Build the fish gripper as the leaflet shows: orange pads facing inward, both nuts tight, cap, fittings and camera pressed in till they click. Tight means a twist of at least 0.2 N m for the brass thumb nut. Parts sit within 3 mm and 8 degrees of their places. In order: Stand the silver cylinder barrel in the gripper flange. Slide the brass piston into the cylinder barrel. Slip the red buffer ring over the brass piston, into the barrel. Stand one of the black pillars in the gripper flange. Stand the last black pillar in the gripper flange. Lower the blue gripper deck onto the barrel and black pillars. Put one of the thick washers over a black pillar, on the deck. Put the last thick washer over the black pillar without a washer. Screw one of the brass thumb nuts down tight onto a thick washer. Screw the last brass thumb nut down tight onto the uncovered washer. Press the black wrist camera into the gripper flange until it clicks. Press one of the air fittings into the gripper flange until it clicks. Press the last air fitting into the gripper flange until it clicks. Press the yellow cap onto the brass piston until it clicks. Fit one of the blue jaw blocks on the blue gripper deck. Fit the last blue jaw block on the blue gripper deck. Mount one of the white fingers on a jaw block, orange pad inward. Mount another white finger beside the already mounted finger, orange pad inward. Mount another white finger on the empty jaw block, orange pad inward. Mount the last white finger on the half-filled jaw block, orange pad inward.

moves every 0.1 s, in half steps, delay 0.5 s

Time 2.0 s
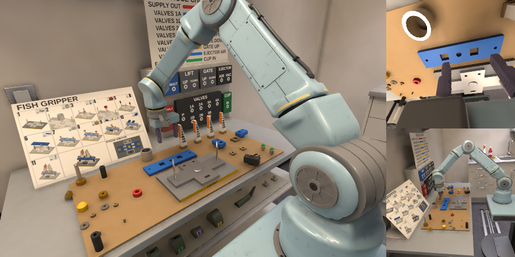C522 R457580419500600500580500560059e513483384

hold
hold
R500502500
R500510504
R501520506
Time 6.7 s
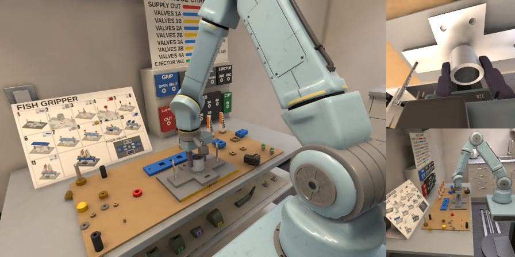C522 R492588391500600500580500560043e527467371

hold
R500500500500500500510
R500500500500500500508
hold
hold
hold
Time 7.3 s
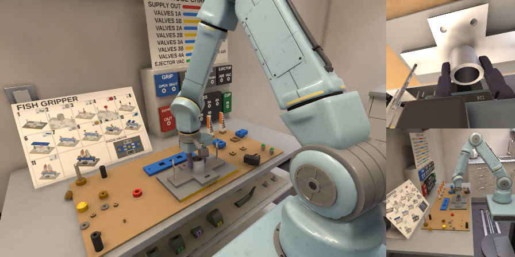C522 R492589391500600500580500560043e526467372

hold
R498492498
R496480496
R496464498
R494452499500500500476e532480481
R476452500e520484482
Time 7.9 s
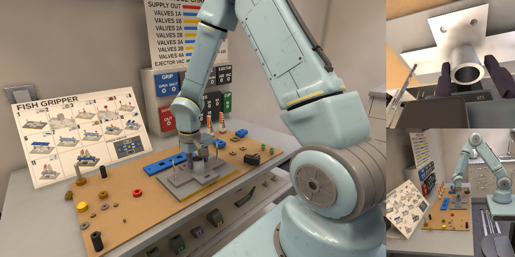C522 R492589391500600500580500560051e526467372

R452460501
R415478498
R389490497
R373498498
R369502499
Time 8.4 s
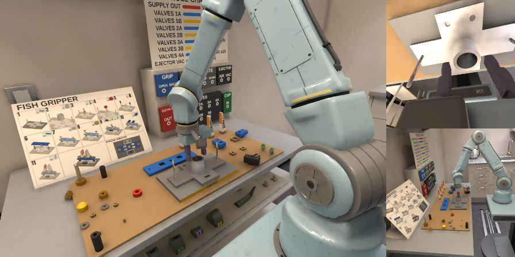C522 R490579390500600501580499560043e531463367

R367502497
R367502497
R371502497
R371502497
R369502497
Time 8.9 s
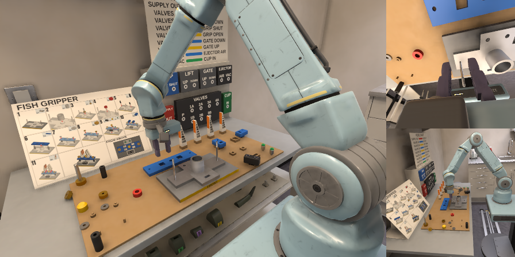C522 R460576390501600500580499560027e516470369

R375502498
R387502499
R401502498
R415502498
R438502500
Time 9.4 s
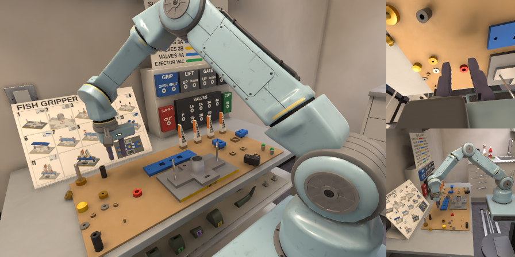C522 R424576388501600500580500560027e492487369

R464500500
R484498500
hold
hold
R500512504
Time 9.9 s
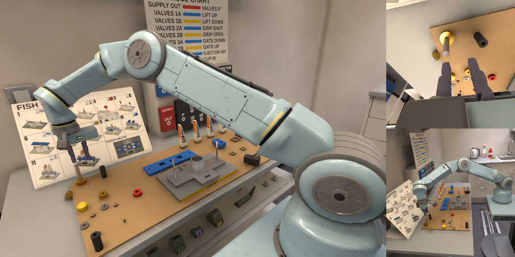C522 R399576388501600500580500560027e474507365

R501528506
R500546504
R502554502e497522514
R502542504e501518514
R504524504
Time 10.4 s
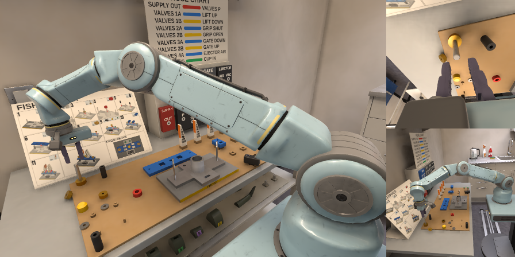C522 R397577388500600500580500560027e473510364

R504510500
hold
hold
R500500500500500500481
hold
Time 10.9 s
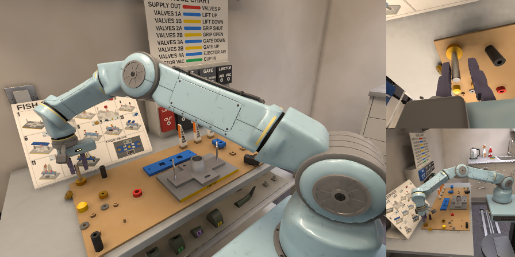C522 R397588389500600500580500560027e472514367

hold
hold
hold
hold
R500498500
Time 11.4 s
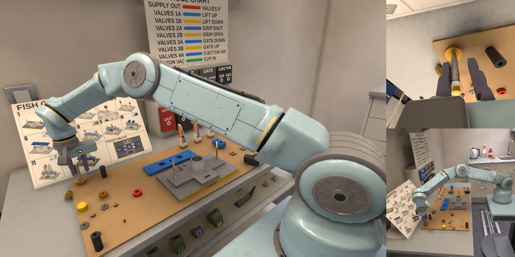C522 R397588389500600500580500560018e472514367

R500490500500500500490
R504478502
R524460502
R549444503
R579436504
R599442504
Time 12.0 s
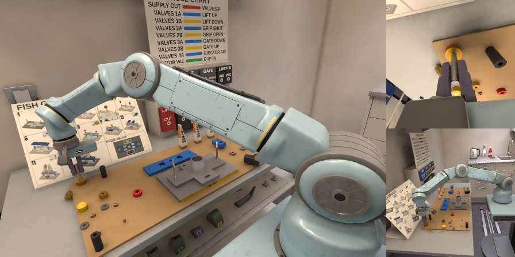C522 R398588389500600500580500560011e472514367

R615454505
R627470504
R631484503
R633492505e593434503
R633498505
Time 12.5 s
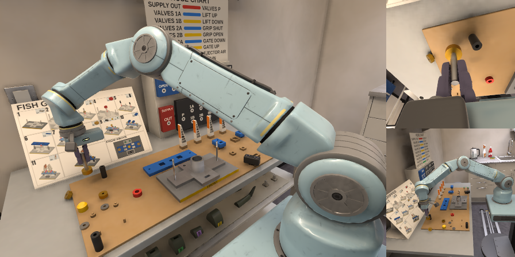C522 R411575390500600500580500560011e486493369

R631500505
R629498503
R631496505
R631498505498502500500
R627498504
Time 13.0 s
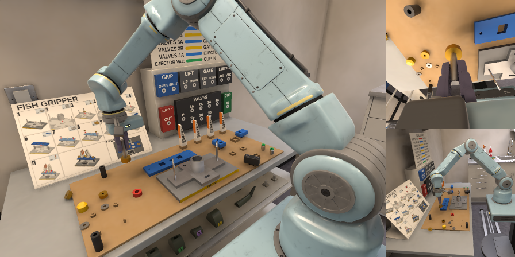C522 R446570391500600500580500560011e512472369

R603500502
R572502501
R540504502
R516504502
hold
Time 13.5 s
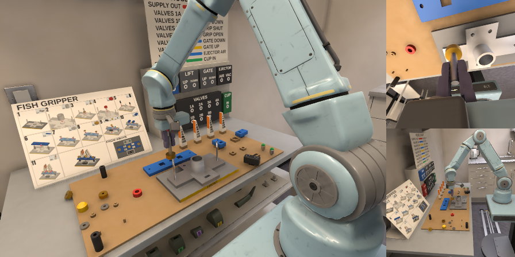C522 R482570392499600500580501559011e533461363

hold
R500500500
hold
hold
R500502500
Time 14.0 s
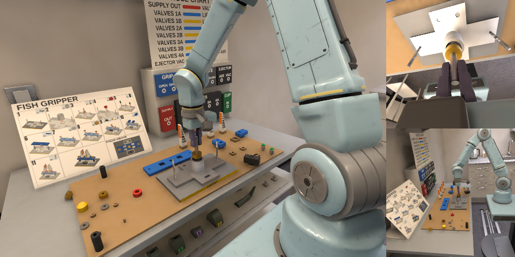C522 R496571393500600500580500560011e538459361

R500506500
R502508502
R502508502
R500510500
R500510498
R500508500
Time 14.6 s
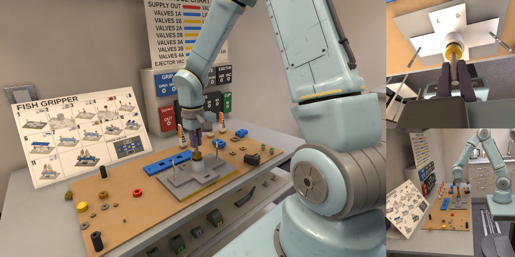C522 R495572393500600500580500559011e538459362

R500508500
R500510500
R500510500
R500508500
R500508500
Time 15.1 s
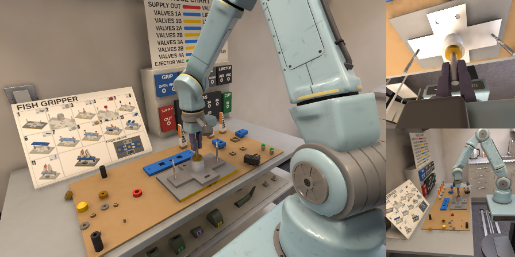C522 R496574393500600500580500560011e537460364

R500510500
R500510500
R500510500
R500508500
R500508500
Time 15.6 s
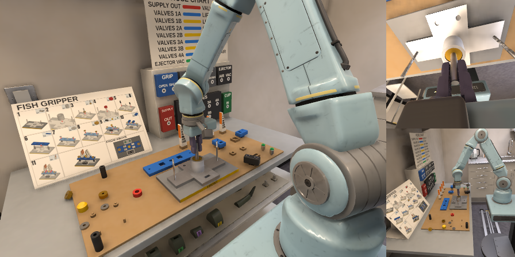C522 R495577393500600500580500560011e535461366

R500508498
R500510500
R500510500
R500506500
hold
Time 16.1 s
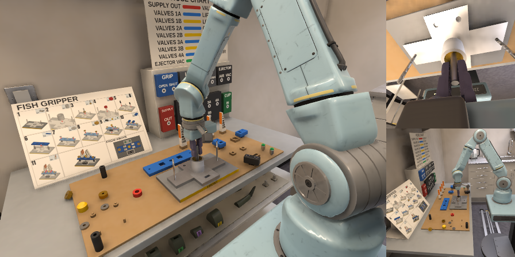C522 R495580393500600500580500560011e534462367

hold
R500500500500500500510
R500500500502500500508
hold
hold
hold
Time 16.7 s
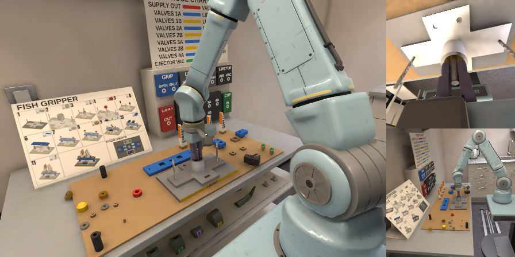C522 R495582393500600500580500560011e533463369

hold
R498484498
R496466496
R498452498
R496450498498500500523
R483466492e511490485
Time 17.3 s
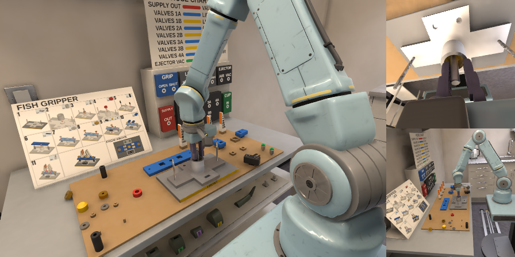C522 R495582393500600500580500560019e533463368

R464488483e490500497
R437498474e468508501
R416502462e452512501
R405508455e440518502
R399516452e432524505
